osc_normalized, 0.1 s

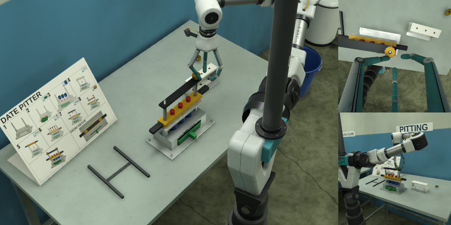R 355 -307 253, 0 0 -100, -54 -84 0, 40, tips 0 -22 198, 25 14 200, -24 15 199. Base. Camera -212 915 1503, 35 -58 -74, -86 -51 0

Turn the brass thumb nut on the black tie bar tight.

[0.044, -0.014, 0.001, -0.001, 0.003, 0.033, 0.46, 0.000, -0.017, 0.003, 0.000, 0.000, 0.000, 0.000, 0.000, 0.000, 0.000, 0.000, 0.000]
